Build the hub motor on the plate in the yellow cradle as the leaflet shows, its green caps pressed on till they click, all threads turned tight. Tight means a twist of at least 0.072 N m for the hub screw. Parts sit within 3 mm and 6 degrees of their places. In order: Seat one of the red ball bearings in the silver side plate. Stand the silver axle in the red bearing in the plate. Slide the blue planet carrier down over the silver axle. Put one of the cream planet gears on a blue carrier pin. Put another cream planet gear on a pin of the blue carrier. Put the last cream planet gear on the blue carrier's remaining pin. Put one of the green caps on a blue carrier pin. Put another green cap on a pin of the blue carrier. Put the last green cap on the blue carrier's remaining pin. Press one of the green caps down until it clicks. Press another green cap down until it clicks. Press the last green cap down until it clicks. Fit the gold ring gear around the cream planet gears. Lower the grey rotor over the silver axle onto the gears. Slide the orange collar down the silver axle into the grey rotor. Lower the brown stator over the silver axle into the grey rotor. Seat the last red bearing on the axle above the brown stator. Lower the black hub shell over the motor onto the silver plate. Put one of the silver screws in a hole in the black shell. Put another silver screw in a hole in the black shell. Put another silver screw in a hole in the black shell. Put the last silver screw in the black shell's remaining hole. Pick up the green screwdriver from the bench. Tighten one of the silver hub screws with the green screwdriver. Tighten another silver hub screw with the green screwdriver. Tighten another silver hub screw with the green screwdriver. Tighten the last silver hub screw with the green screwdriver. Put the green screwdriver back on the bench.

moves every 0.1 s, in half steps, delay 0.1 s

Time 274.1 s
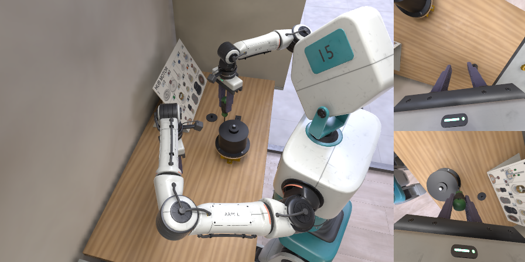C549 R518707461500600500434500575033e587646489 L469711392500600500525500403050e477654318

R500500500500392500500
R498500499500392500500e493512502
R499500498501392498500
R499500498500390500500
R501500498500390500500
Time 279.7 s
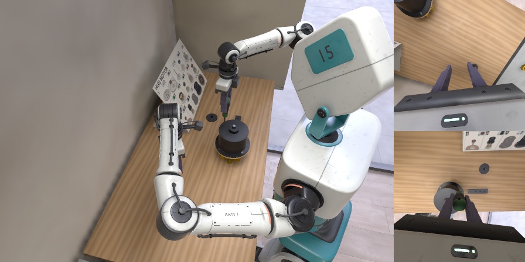C549 R518708461500600500532500595033e588642487 L469711392500600500525500403050e477654318

R498498499500392500500
R498498499500392500500
R500500500500392500500e496514505
R499500502500390500500
R498500499500390500500
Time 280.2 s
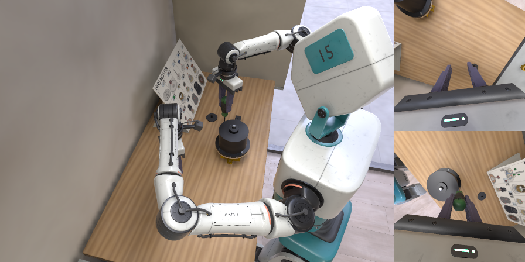C549 R518707461500600500434500575033e587647489 L469711392500600500525500403050e477653318

R498500499500392500500
R501500498500392500500
R499500498500392500500e495512503
R498500499501392498500
R498500499501392498500
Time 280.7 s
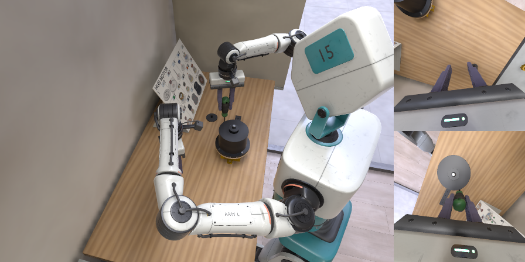C549 R517707461500600500402500481033e585652491 L469711392500600500525500403050e477653318

R501500498500394500500
R501500498500406500500e499508502
R501500498500426500500
R500498500500458500500
hold
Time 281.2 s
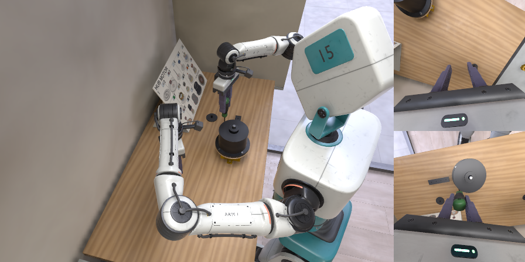C549 R517708460500600500449500414033e584655491 L469711392500600500525500403050e477654318

R500500500
hold
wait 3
R502500499
hold
hold
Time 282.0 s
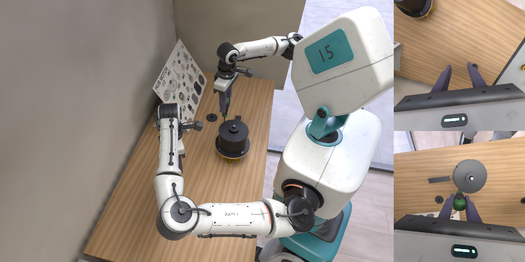C549 R517708460500600500451500413033e584655492 L469711392500600500525500403050e477653318

hold
R500508500
R500514500500504500500
R500510500500530500500
R500504500500560500500
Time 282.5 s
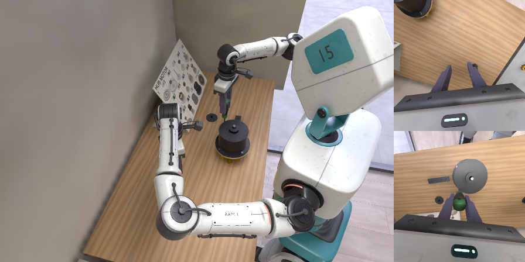C549 R517709460500600500447500415033e584656492 L469711392500600500525500403050e477653318

R500504500500584500500
R499504502498600499500e505486497
R499504502498608499500
R502504501500610500500
R502504501500610500500
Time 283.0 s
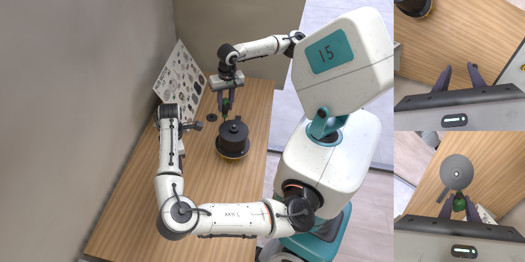C549 R517709461500600500401500487033e585653491 L469711392500600500525500403050e477654318

R502504501500610500500e507484498
R502504501498610499500
R502504501500610500500
R502504501500610500500e506480493
R502504501500610500500
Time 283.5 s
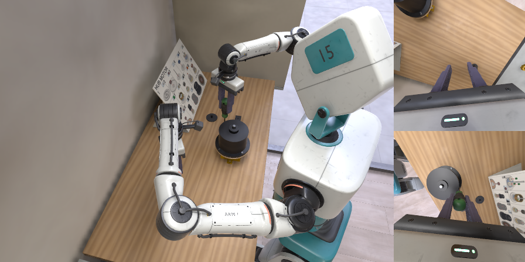C549 R518709461500600500439500579033e587649491 L469711392500600500525500403050e477653318

R500504500500608500500
R501504498501608498500
R501504498500610500500e503478490
R502504499500610500500
R502504499498610499500
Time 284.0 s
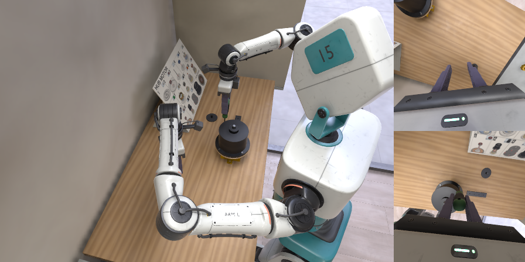C549 R518709461500600500538500593033e588643488 L469711392500600500525500403050e477653318

R500504500498608499500e503478488
R501504498499608498500
R501504498501610498500
R501504498500610500500
R501504498498606499500e503476482
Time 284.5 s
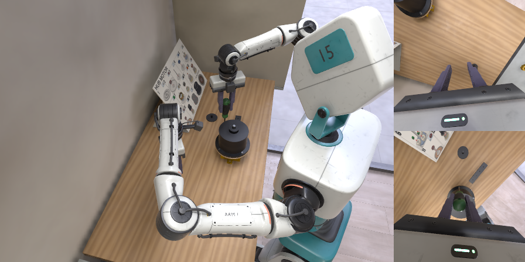C549 R518709460500600500599500514033e589637485 L469711392500600500525500403050e477653318

R498504499498592499500
R499504498499574498500
R501504498501542498500
R501504498500514500500
hold
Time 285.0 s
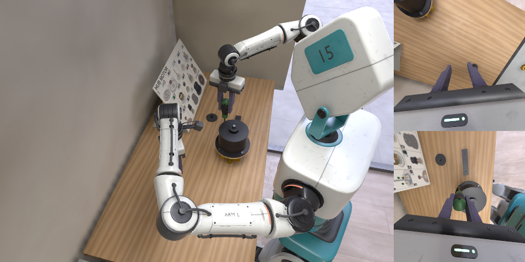C549 R518709460500600501587500451033e589632481 L469711392500600500525500403050e477654318

hold
R500496500
R500490500498494499500
R502488501498468499500
R502494501500440500500
R500500500500416500500
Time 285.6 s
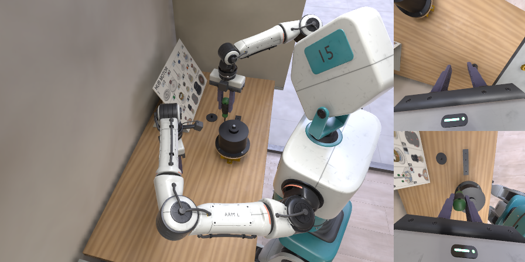C549 R518708460500600500592500460033e590633482 L469711392500600500525500403050e477654318

R500502500500400500500
R499500502500394500500e498518514
R501498502500392500500
R501500502500392500500
R499500502499392502500
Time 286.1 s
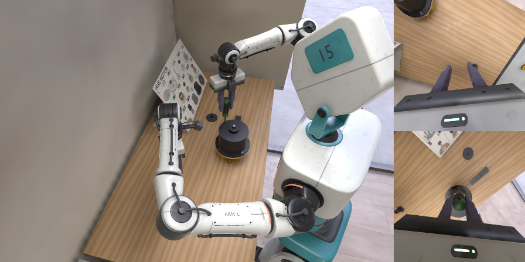C549 R518708460501600500587500550033e589638486 L469711392500600500525500403050e477653318

R499500502500392500500
R500500500500392500500e496516507
R500500500500392500500
R498498499500390500500
R498500499500390500500
